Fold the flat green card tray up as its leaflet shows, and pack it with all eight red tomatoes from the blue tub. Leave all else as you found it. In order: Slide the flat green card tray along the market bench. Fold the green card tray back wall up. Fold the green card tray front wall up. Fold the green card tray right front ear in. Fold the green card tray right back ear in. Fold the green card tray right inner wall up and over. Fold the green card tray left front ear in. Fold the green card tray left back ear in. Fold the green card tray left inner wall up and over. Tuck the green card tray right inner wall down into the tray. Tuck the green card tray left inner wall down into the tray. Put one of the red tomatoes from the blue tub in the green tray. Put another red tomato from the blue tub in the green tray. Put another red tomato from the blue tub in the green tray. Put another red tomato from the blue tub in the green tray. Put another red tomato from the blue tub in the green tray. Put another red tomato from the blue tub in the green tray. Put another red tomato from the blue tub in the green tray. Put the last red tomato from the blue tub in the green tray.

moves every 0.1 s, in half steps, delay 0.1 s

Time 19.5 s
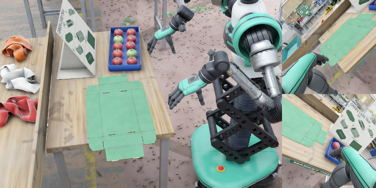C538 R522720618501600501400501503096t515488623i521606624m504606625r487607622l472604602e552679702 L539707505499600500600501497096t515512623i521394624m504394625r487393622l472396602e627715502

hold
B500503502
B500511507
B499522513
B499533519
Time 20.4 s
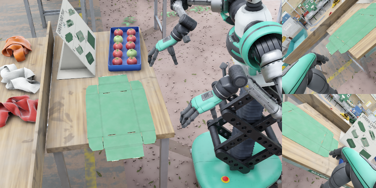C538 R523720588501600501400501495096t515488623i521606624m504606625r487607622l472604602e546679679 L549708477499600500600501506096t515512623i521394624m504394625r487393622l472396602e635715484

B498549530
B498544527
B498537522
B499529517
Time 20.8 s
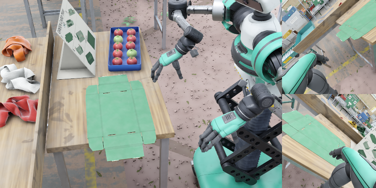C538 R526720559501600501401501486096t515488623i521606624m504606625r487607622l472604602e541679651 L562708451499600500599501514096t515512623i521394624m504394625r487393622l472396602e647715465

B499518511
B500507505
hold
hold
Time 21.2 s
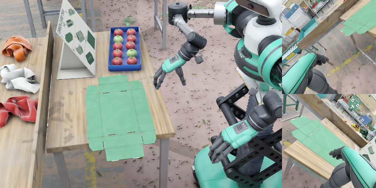C538 R528720550500600501401501484096t515488623i521606624m504606625r487607622l472604602e541679639 L567708442499600501599501517096t515512623i521394624m504394625r487393622l472396602e653715457

hold
hold
hold
R500492500e501488504 L502494499
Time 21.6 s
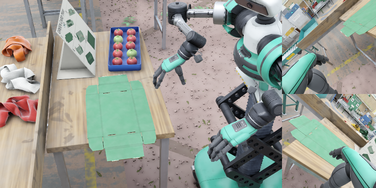C538 R527720550501600501401501484096t515488623i521606624m504606625r487607622l472604602e540679640 L566708443499600500599501517096t515512623i521394624m504394625r487393622l472396602e653715458

R501478502e505464503 L501478502e489494505
R501460502e511438503 L501458502499500502500e485480506
R502448501501500502500e513426503 L502446501e485466504
R502442499e513426503 L502444501e485458500
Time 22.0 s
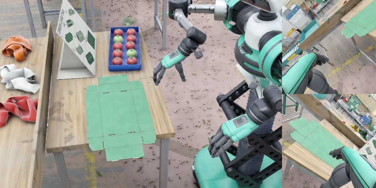C538 R527714551500600501401501484096t515488623i521606624m504606625r487607622l472604602e541672640 L566701443498600500599502517096t515512623i521394624m504394625r487393622l472396602e651713458

R502448499e513434503 L500450500e487460499
R500458500e511442503 L498458501e492462502
R498462501e511448503 L498460501e494464502
R498462501e511450501 L498462501e493464504
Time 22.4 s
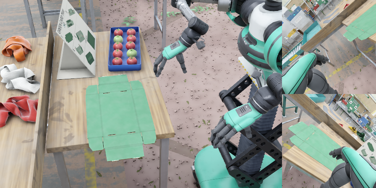C538 R528703551500600501401500484096t515488623i521606624m504606625r487607622l472604602e544658640 L567691443498600500599502517096t515512623i521394624m504394625r487393622l472396602e648704458

R500474500499500498500e511454501 L500472500e496470509
Re506470500 L500490500501500498500e499486511
hold
hold
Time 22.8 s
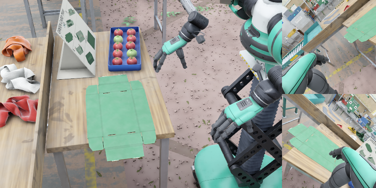C538 R528699551501600501401501484096t515488623i521606624m504606625r487607622l472604602e546649640 L567687443499600500599501517096t515512623i521394624m504394625r487393622l472396602e648698459

hold
hold
hold
Lr500502501
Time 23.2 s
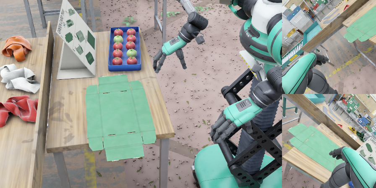C538 R527699551501600501401501484096t515488623i521606624m504606625r487607622l472604602e546649640 L566687443499600500599501517096t515512623i521394624m504394625r487393622l472396602e647699460

Li501500500m501500500r500525500l501510505
Li502500500m502500500r501555484l504540505
Li502500500r502558458l507562483
R500500500 Lr502536447l506550456
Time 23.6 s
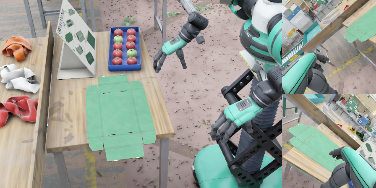C538 R527699551501600501401501484096t515488623i521606624m504606625r487607622l472604602e546649640 L566687443499600500599501517096t515512623i523395624m505394625r488438613l475425609e647699460

Ll503522457
Ll500501478
Lr500499497l500500494
Rt501500500i500501500 Lr500500499l501500498
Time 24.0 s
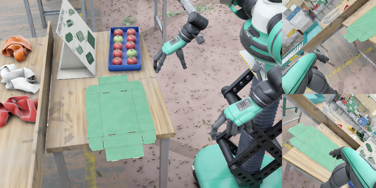C538 R527699551501600501401501484096t515488623i521606624m504606625r487607622l472604602e546649640 L566687443499600500599501517096t515512623i523394624m506394625r490460567l478461563e647699459

Rt520512503i501507497m500504500r500501500 Ll501500498
Rt550542495i502517492m500514497r499509497l499502499 Ll501500498
Rt558571477i504531479m500534488r498516493l495508495 Ll500500498
Rt532587458i504529478m500533485r496529483l491514489
Rt492576457i503519484m501527483l491514487
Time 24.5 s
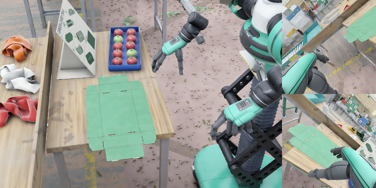C538 R527699551501600501401501484082t566527618i523622616m504625622r486616618l470607601e546649640 L566687443499600500599501517096t515512623i523394624m506394625r490460566l479462561e647699459

Rt477545474i502509491m501514488r497518485 Ll500499499
Rt483517491m500507493l497505494
Rt493504498i500492506m500498501r499504496l498503497
Rt501499501i498470512m500478513r501489508l499500499
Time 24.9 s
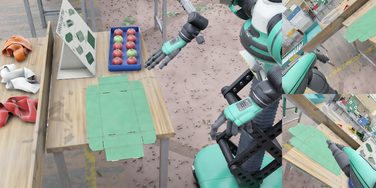C538 R527699550501600501401501484030t560601576i526640602m505652604r483642600l462619590e546649640 L566687443499600500599501517096t515512623i523394624m506394625r490460566l478461560e647699459

Rt504496503i497452506m500452515r503464516l503481510
Rt505495504i498455495m500445503r504448508l506461509
Rt503497502m500461496r503456498l506459501
Rt503498500r501473492l504471493
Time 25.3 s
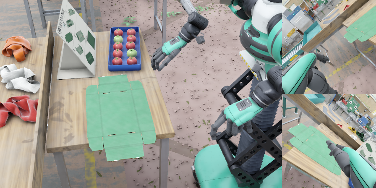C538 R527699551501600501401501484000t562598578i523590611m504604619r485606614l465599599e546649640 L566687443499600500599501517096t515512623i523394624m506394625r490460566l478461559e647699459

Rt501498501i500496497m500492496l501487494
Rm500496497l500494497
R501498498495504495500t500499501 L495502505498502501500
R512492489471516475500 L479510522497510503500
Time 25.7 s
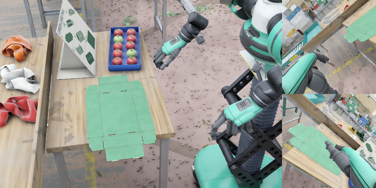C538 R527699551501600501401501484000t564596580i523581606m505584611r486579606l468569592e546649640 L566687443499600500599501517096t515512623i523394624m506394625r490460566l478461559e647699459

R522486482445530454500 L460522544497520503500
R525478477434540443500 L438532564495528505500
R525472475434546437500 L427536577493534506500
R522464474435550432500 L422538580494538508500
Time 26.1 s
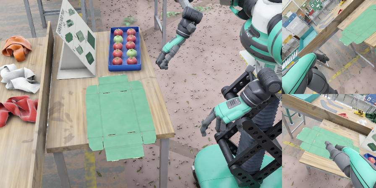C538 R532696546524591467403525498000t564596580i523580605m505584611r486579606l468568591e548656647 L558691451497600498600503504096t515512623i523394624m506394625r490460566l478461559e646699459

R520458474436552428500 L422542580494538508500
R514452476439552425500 L420542581494538508500
R509446477442554420500 L420542583494538508500
R503444481443554416500 L420540583494538508500
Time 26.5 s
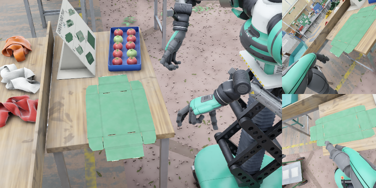C538 R537686538540548422431572509000t564596580i523580605m505584611r486579606l468568591e552666655 L542700467492599494597506477096t515512623i523394624m506394625r490460566l478461559e639697457

R498444484444554413500 L420540581494538508500e433512513
R491446488448552410500 L420540581494538508500
R483446492449550408500 L420542583492538508500
R478452495451548405500 L420542583492538510500
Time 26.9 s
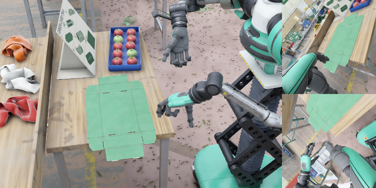C538 R536672534515493401487599491000t564596580i523580605m505584611r486579606l468568591e558675660 L525708484486599491587508451096t515512623i523394624m506394625r490460566l478461559e625698459

R477460500457542414500e518520514 L418540581494538510500
R486478502474526447500 L418540581494538508500
R496492501491510480500 L418540583494538508500
L420540583494538508500
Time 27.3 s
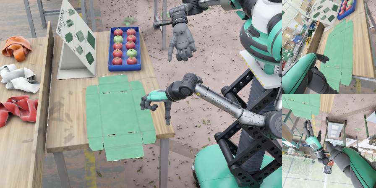C538 R530663533475468408535585461000t564596580i523580605m505584611r486579606l468568591e561679663 L507717500479597491570508430096t515512623i523394624m506394625r490460566l478461559e608701467

L420540581494538508500
L420540581492538508500
L420540581492538508500
L420540581494536508500
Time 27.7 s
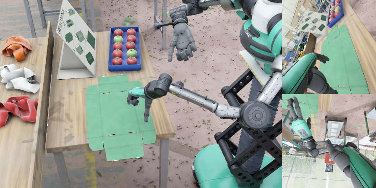C538 R530663533474468409536584460000t564596580i523580605m505584611r486579606l468568591e561679663 L490726517473596492549507413096t515512623i523394624m506394625r490460566l478461559e592699480

L425538575494534508500
L437530562494530508500
L454520547495522505500
L476510527499512502500
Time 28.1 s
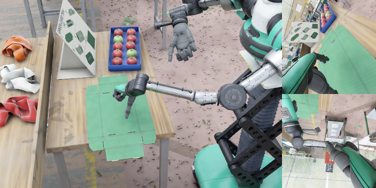C538 R530663533474468409536585460000t564596580i523580605m505584611r486579606l468568591e561679663 L475734532467594495526503404096t515512623i523394624m506394625r490460566l478461559e576691496

hold
L499500498
L499498498501500502500
hold
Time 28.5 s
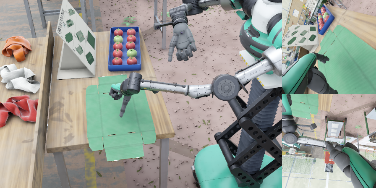C538 R530663533474468409536585460000t564596580i523580605m505584611r486579606l468568591e561679663 L472736535466594496521503402096t515512623i523394624m506394625r490460566l478461559e572687501

L501500502
hold
hold
hold
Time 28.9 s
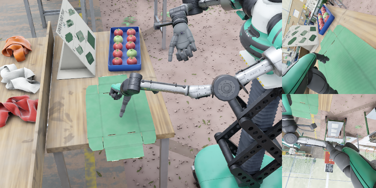C538 R530663533474468409536585461000t564596580i523580605m505584611r486579606l468568591e561679663 L472736535465594496521503402096t515512623i523394624m506394625r490460566l478461559e572687501

L501500502
hold
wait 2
R502496499498500499500
R511488493494500491500e496494499
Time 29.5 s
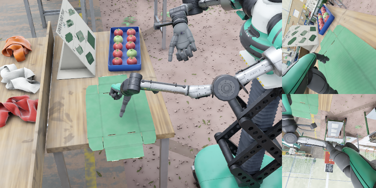C538 R530663533474468409536585460000t564596580i523580605m505584611r486579606l468568591e561679663 L472736536465594496521503402096t515512623i523394624m506394625r490460566l478461559e572687501

R520478482487498481500e489480499
R531466475481498466500e485468498
R534458473475500451500e483456498
R532458473471502437500e481448499
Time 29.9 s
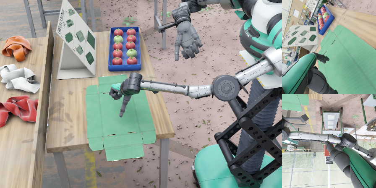C538 R534658530468464412550572452000t564596580i523580605m505584611r486579606l468568591e559676662 L472736536465594496521503402096t515512623i523394624m506394625r490460566l478461559e572687501

R519464478471506427500e484442500
R503474487473514420500e486438502
R484486496477520419500e490436503 L500498500
R471500508477524421500e495440503
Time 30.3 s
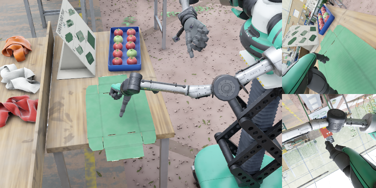C538 R536652526443472423573526437000t564596580i523580605m505584611r486579606l468568591e556663662 L472736536465594496521503402096t515512623i523394624m506394625r490460566l478461559e572687501

R459510517481530428500
R457518524484530438500e502452506
R461518525488528454500e503460503
R470514520492520469500e502472501
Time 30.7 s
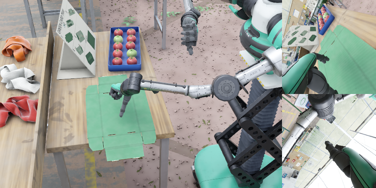C538 R526655531421497439561484422000t564596580i523580605m505584611r486579606l468568591e555652663 L472736536465594496521503402096t515512623i523394624m506394625r490460566l478461559e572687501

R485506512498510484500
R495504505
R500498500500502500500
hold
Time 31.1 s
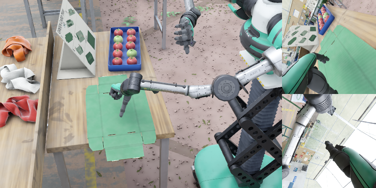C538 R523657533417504445553476419000t564596580i523580605m505584611r486579606l468568591e556648664 L472736536465594496521503402096t515512623i523394624m506394625r490460566l478461559e572687501

hold
R474508503497506490500 L504516499
R448516505496514478500 L505534497
R434522507494518470500 L505540497499500498500
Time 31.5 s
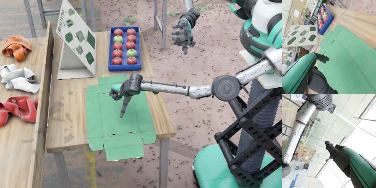C538 R519659534415507448549473417000t564596580i523580605m505584611r486579606l468568591e555648663 L472738535465594496521503402096t515512623i523394624m506394625r490460566l478461559e572687501

R436524506492520471500 L503532497
R438528508492520471500 L503526497
R444526508495518472500e492496484 L505520497499498498500
R467516507497510482500e496492491 L503512497
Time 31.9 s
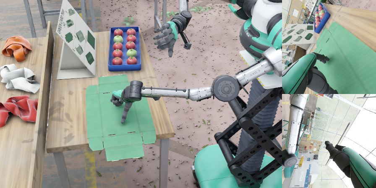C538 R506665535412524459529460413000t564596580i523580605m505584611r486579606l468568591e553649660 L473745535466594495521503402096t515512623i523394624m506394625r490460566l478461559e573689503

R488504503498504494500e498494494
Le499504498
Li501500500
hold
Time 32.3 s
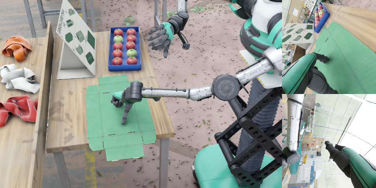C538 R503666536412528462525458413000t564596580i523580605m505584611r486579606l468568591e553648659 L473746534467594495522502402096t515512623i523394624m506394625r490460566l478461559e573688503

hold
L500504500
L500508500
L500508500
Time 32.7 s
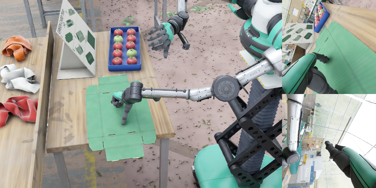C538 R503666536412528462525458413000t564596580i523580605m505584611r486579606l468568591e553648659 L473746534467594495522503402096t515513623i523394624m506394625r490460566l478461559e573689503

hold
L500508500
Lt501499500i501501500
R494502502499502498500 L504508499
R474514505497508488500 L518508499
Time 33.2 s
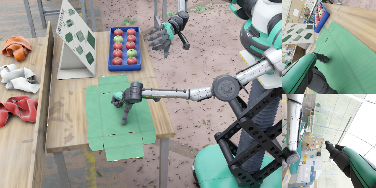C538 R503666536412528462525458412000t564596580i523580605m505584611r486579606l468568591e553648659 L473746534467594496522503402096t514513623i523394624m506394625r490460566l478461559e573689503

R453528510496514476500 L539508500t503499501i502502501
R445536512494518470500 L553506505
R448538514494520469500 L560506507i503504501
R452540514492520471500 L560508509499502498500i503505501
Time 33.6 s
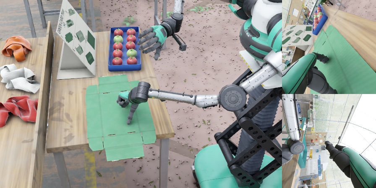C538 R494673538414541470508453412000t564596580i523580605m505584611r486579606l468568591e552649657 L481746535466594495522503402096t514512623i523393624m506394625r490460566l478461559e579696497

R455542516492518471500e491500482 L562508509i503505501
R456544515492518469500 L562508509t504500500i503506502
R460544514494518469500 L560508509i502507502
R465544515494518469500 L560508509i502508502
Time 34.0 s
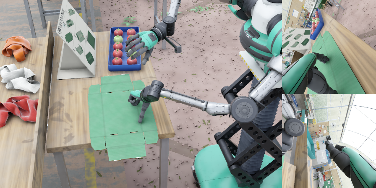C538 R485682542422558479485449415000t564596580i523580605m505584611r486579606l468568591e550650654 L492746537466594496521503402096t515513623i523396624m506394625r490460566l478461559e589704490

R467546517492518469500 L560510507t504499500i502508502
R471548516492518469500 L562510509i503508503
R473550515494518469500 L562510509t504498501i503508502
R477550514494518469500e493500481 L562510509i503508502
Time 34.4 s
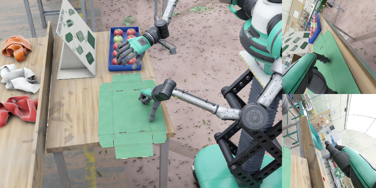C538 R479693545434574485463451421000t564596580i523580605m505584611r486579606l468568591e549651651 L504745539466594496521504402096t517513622i522401626m506394625r490460566l478461559e598708485

R481550515491518467500e493498481 L560512507
R483550515491518467500 L558512508t500498501i504506501
R487550514492516469500 L553512507t499498501i504504501
R492532508495510481500 L536512505
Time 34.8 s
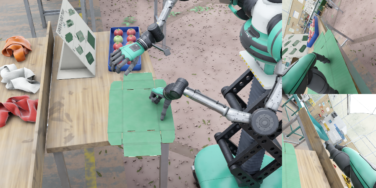C538 R476704549452587488442458430000t564596580i523580605m505584611r486579606l468568591e548651647 L515745541466594496521504402096t517513623i522404627m506394625r490460566l478461559e606711481

Lt500498500
Li505502500
Lt500499500i505501500
Li505501500
